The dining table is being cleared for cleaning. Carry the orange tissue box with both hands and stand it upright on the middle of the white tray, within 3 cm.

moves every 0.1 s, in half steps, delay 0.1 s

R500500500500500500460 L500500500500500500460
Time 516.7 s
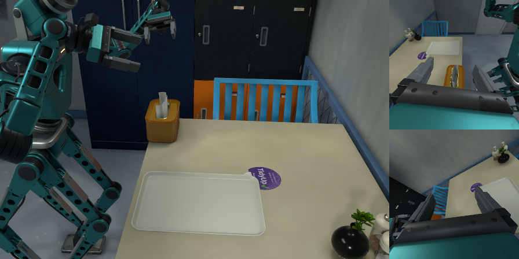C530 R460583500592531523508543410094e391617438 L464607610506537407402522502094e412639677

R501508506498500502460 L500504502501496504460
R502518512499498506460 L503510504502488508460
R504530522498496509500 L505518505502480512460
R506540527496494511460 L505524505503476516460
R506544531497494513460 L507526507506472519460
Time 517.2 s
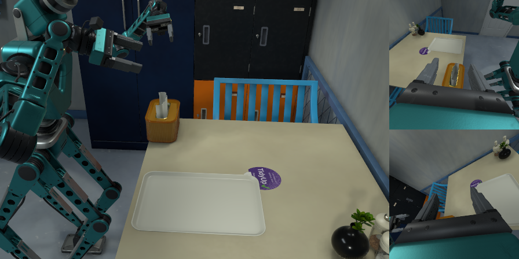C530 R461588503590536524507542410071e393618439 L465609611513539409401515492067e409639679

R505546534495494515460 L507526507506470519460
R505546536495494515460 L505526505504472520460
R507546535497492515460 L506528507504472520460
R507548535497492515461 L507528507506472519464
R505546536495494515500 L505526505506472517500
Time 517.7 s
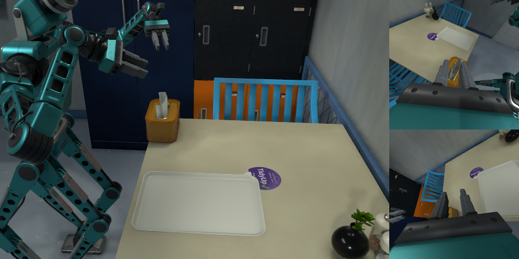C530 R463601513582549528508539408026e400621443 L467617613529547417406498466022e401638685

R506546538495494515500 L505528505504472518500
R506546540495494515500 L506528507504470520500
R506546540495494515500 L505528505504470520500
R506546540497492515500 L503526505504472520500
R506546540497492515500 L503528505506472519500
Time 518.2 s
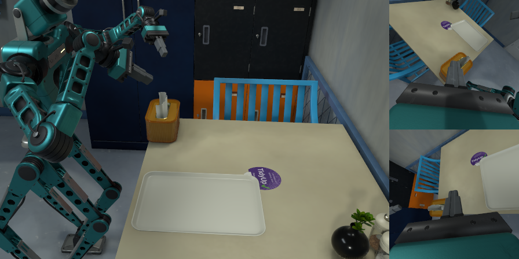C530 R464614524572562530508536407000e410624449 L468625614541557429421484441000e395634689

R504546540495494515500 L505528505506472519500
R504546542495494515500 L505528505504472520500
R505546544495492515500 L503528505504472520500
R505546544495492517500 L501528504506472519500
R505544544495494517500 L503526504506470517500
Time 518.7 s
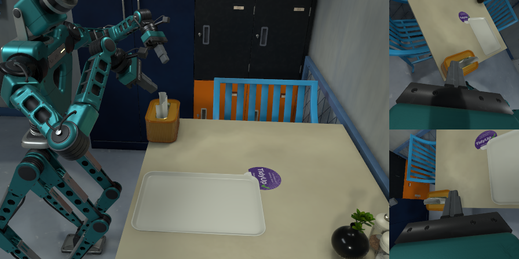C530 R466627535560573532509533406000e418628458 L469632616547568444443474422000e395631690

R505544544495494515500 L502526502504470518500
R505546546495492515500 L500528502504472520500
R504542542497492515500 L501526504504474518500
R503534536497494513500 L500522502503478516500
R501526526498496511500 L500516502504484511500
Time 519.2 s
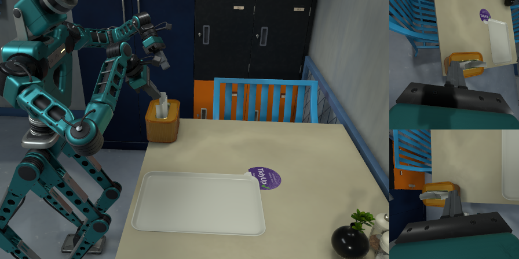C530 R467639547546583532511530405000e425631468 L470640616547578459471470409000e400631688

R502518520497498507500 L500512502504488507500
R500510512499498504500 L500508500501494506500
hold
L500498500500500500500
hold
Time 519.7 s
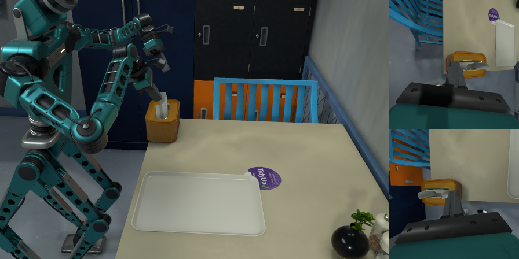C530 R467642551542585531511529405000e427632472 L470642616546581464479470407000e403632686

L500500500
R500506500 L500506500
R500518500e500516498 L500518500e500520498
R500532500e500532498 L500532500e502536498
R502544500e500542498 L500546500e498544500
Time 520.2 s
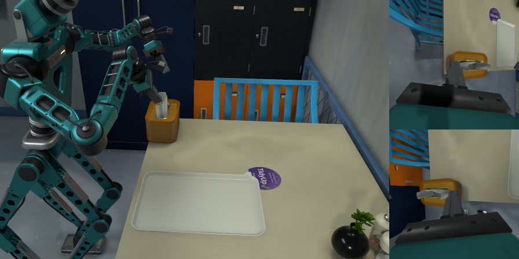C530 R467645551542585531511529405000e427634472 L469645617546581464479470407000e402634686

R502550500e498546498 L500550500e496544501
R500546500e498544498 L500544500e498542500
R500540500e500540500 L500540498e500538500
R500538500e500540500 L500540500e500538500
R500538500e500538500 L500538500e500540500
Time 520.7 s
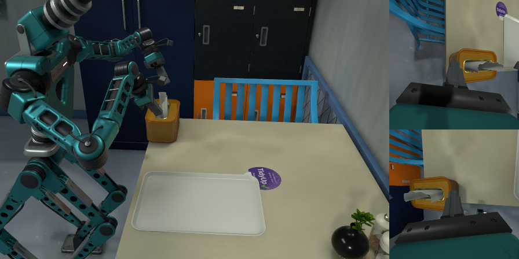C530 R467658551542585531511529405000e427646472 L469657616546581464479470407000e402646686

R500536500e500536500 L500536500e500538500
R500534500e502534500 L500534500e502536500
R500524500e504532501 L500524500e506534499
R500510500 L500510500e506520499
hold
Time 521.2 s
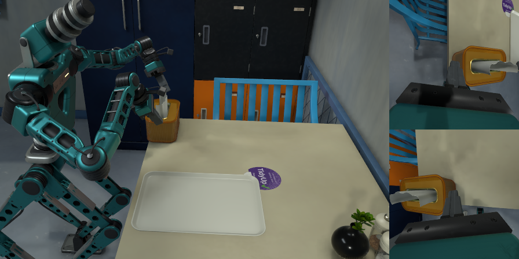C530 R467666551542585531511529405000e427656472 L470666616546581464479470407000e402656686

hold
hold
hold
R496518503 L500518498
R495536505 L499536494
R498548513 L497548486
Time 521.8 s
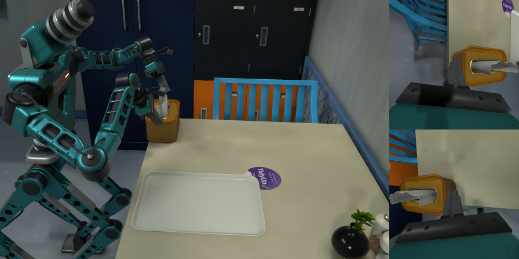C530 R467667551542585531511529405000e427657472 L470667616546581464479470407000e402657686

R500550520500502498500 L498550478
R499538525 L499538474
R499522525500500500500 L499522476
R502508522 L498510478
R502502520 L498502482
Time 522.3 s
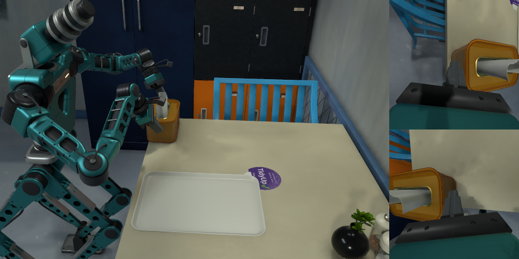C530 R467678556543585531510529405000e426662475 L469677611546581464479470407000e402662684

R500500518 L498500482
R498498523 L498498478
R498492523 L497492476
R498482521 L496482478
R496464521 L496466478
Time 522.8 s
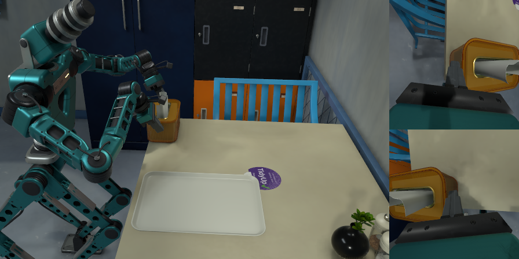C530 R467678558543586528508527404000e428662478 L470677609547582467481473406000e405663682

R496452519 L496456478
R498456519 L496460478
R498470521 L496470478
R496482521 L496484478
hold
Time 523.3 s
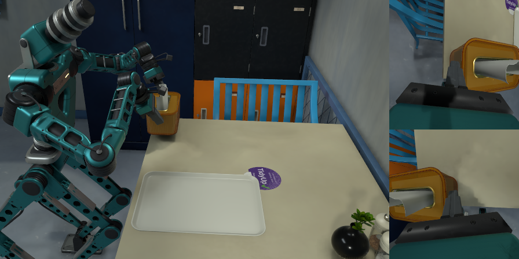C530 R467669558543586527508526404000e431657480 L469669609547582467482473405000e409660681

hold
hold
hold
R503494504 L500496461492508500500
R509494482 L508494439490508500500
R518494458 L515494415488508500500
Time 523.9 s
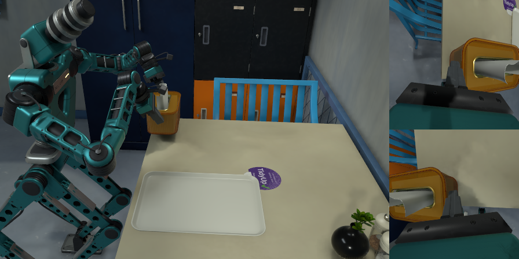C530 R468668555543586527508526404000e430657479 L470668607546582467481472406000e410660680

R523492442 L521494400488508500500
R526492429508492498500 L522494387486508501500
R529492421 L524494379485508499500
R530492418 L526494376485508499500
R530494418506492499500 L526492376485510499500
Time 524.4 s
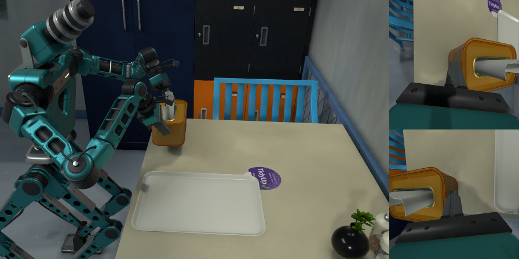C530 R476667532542586528509527404000e421656463 L478667584546580461479467408000e425664663

R532494418 L526492376485510499500
R530494418 L524494377485508499500
R531494420506494499500 L524496377485508499500
R531494420 L524494377485508499500
R533496420506492499500 L524494377485508499500
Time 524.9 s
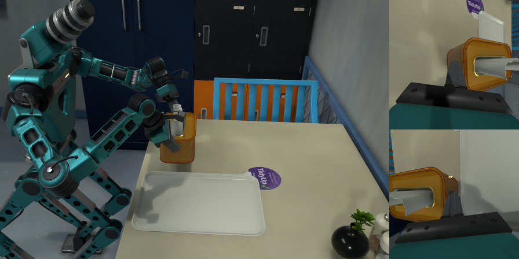C530 R485666505542586529511527404000e410653451 L487667556544577454477460411000e436664641

R533498420 L524494377485508499500
R533498420 L524496377485508499500
R533496420506494499500 L524496377485508499500
R533498422506492499500 L524498377487508498500
R535502421 L524500377487508498500
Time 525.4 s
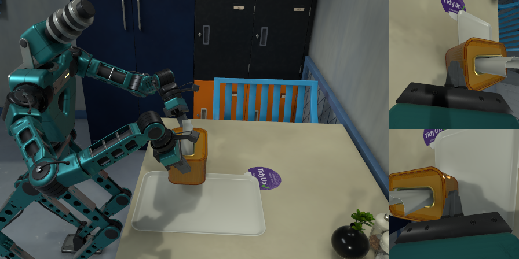C530 R494666477541586530512527405000e406650447 L496667528542573447474453415000e441660619

R535506421 L522502377485506499500
R534510426 L519508380485506499500
R529518441505492497500 L514514397487506498500e483464418
R523528463 L508522419489506498500e482472432
R516532489 L503524444
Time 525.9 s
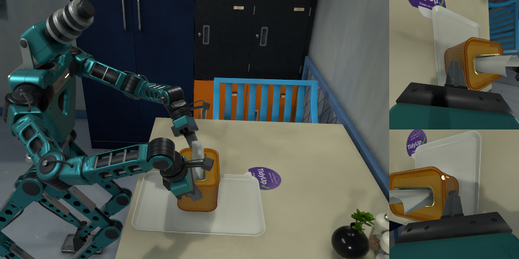C530 R502671452541586531514528405000e411646449 L503672504541570442472448419000e439651595

R509530506 L494524462
R506522519 L491518473
R504514522 L492510479
R505504513 L490502490
R505500503 L491502504494504499500
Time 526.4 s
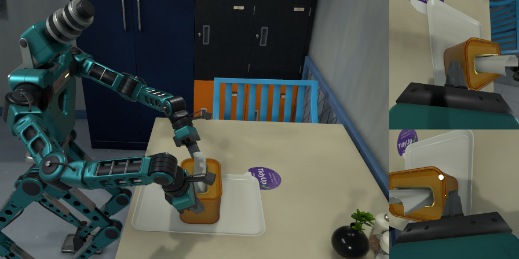C530 R503677448541586531514527405000e412647451 L504677500541569440472447420000e437650590

R503500485 L494502520
R500500469 L498502531
R500500478 L501500526
R501498494
hold
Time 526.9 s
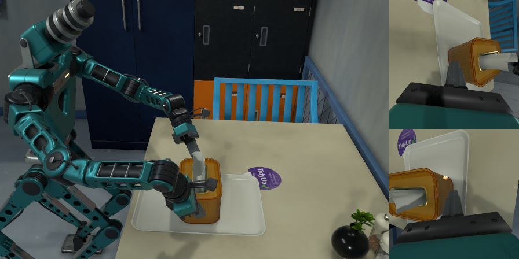C530 R504677444541585534516529406000e414645452 L503678505541567438470446422000e438655597

hold
R494478491500500500540 L495478513500500500540
R486454480500500500540 L487454527500500500540
R477434478500500500540 L481434538500500500540
R471426479500500500540 L476426542500500500540
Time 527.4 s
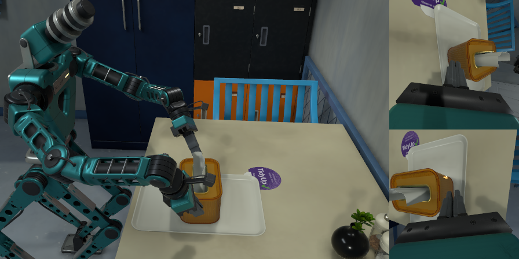C530 R502671442541585534517529406011e414642452 L501671509541567438470446422006e440655601

R465422480500500500540 L470422545500500500540
R462424483500500500540 L468424543500500502540
R467438488500500502540 L473438536500500502540
R474456493500500502540 L479456527500500500540
R487478497500500500540 L489476515500500500540
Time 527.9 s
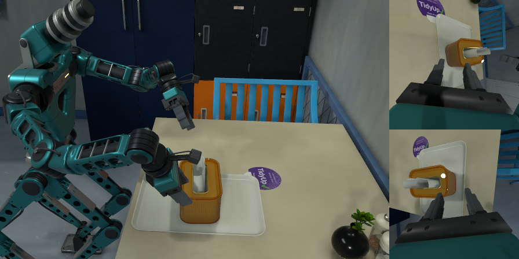C530 R493652437540585534516530406056e410635448 L494652520541567438470446422051e443650612

R496494499500500500533 L496492503500502500539
hold
hold
hold
hold
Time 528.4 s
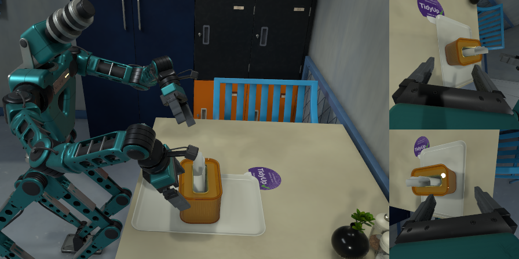C530 R492650437540585534516529406094e409634447 L493650521540567438470445422094e443650614

hold
hold
hold
hold
hold
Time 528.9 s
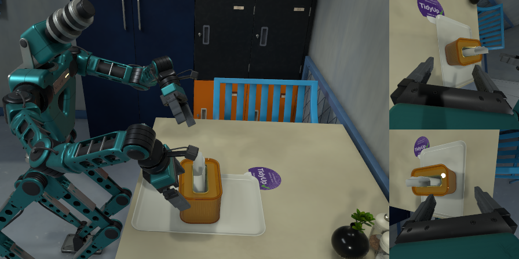C530 R492650437540585534516529406094e409634447 L493650521540567438470445422094e443650614

hold
hold
hold
hold
hold
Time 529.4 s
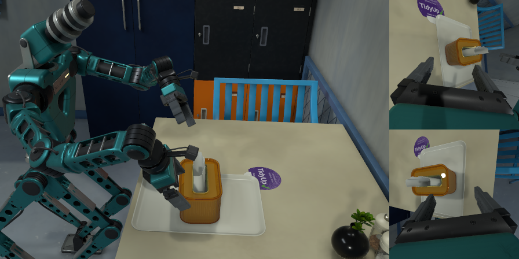C530 R492650437540585534516529406094e409634447 L493650521540567438470445422094e443650614

done
